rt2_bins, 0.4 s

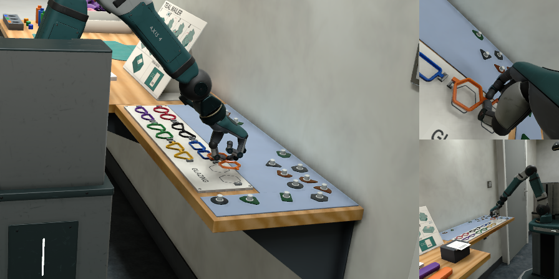R 84 -482 32, 2 0 -100, -1 -100 0, 0, tips 18 35 106, 19 53 108, 7 44 63. Base. Camera -1384 203 653, 87 -37 -33, -36 -93 11

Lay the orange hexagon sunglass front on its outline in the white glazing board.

0 125 125 111 126 123 122 254 128 128 128 128 128 128 128 128 128 128 128 128
